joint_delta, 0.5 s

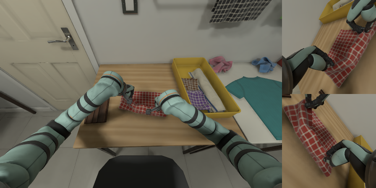R joints 36 27 -41 126 70 -136 108, 403 -89 57, -14 -1 -99, 99 5 -14, 0, tips 14 35 103, 17 46 105, 3 45 104. L joints 44 26 -34 118 73 -121 75, 449 61 95, -9 5 -99, -89 44 10, 0, tips 11 -45 100, 17 -35 101, 6 -49 106. Torso joints 235. Base. Head 0 46. Camera 143 0 550, 59 0 -81, 0 -100 0

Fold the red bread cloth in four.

R520496515477522495497500t504529483i499478489m501492496 L507496502473492501510500t507480487i499510493m499514493 B500500500
